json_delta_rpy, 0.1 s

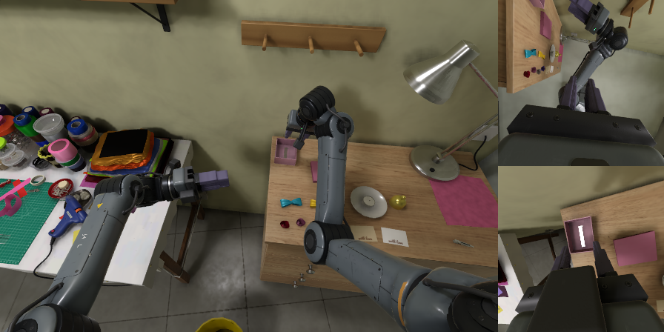R 556 -498 141, 32 -16 -93, -70 -70 -12, 45. L 521 -189 200, -44 -90 0, -1 0 100, 20. Base. Head -37 54. Camera 218 -44 721, 46 -35 -81, -60 -80 0

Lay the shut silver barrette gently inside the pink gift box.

{"right": {"position": {"x": -2.2, "y": 1.0, "z": 1.4}, "rotation": {"roll": -0.3, "pitch": -0.3, "yaw": 0.0}, "grip": 0.70}}
